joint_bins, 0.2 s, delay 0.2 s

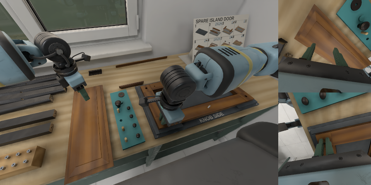R joints 129 47 -104 135 89 -81 -3, 365 -174 46, 0 0 -100, 100 0 0, 9. L joints 131 26 -102 86 -79 83 -3, 567 126 91, 0 -1 -100, -88 -48 0, 60. Torso joints 363. Base. Head -17 49. Camera 204 -23 441, 63 -19 -75, -29 -96 0

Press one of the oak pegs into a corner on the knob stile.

128 128 128 128 128 128 128 50 128 128 128 128 128 128 128 138 128 128 128 128 128 128
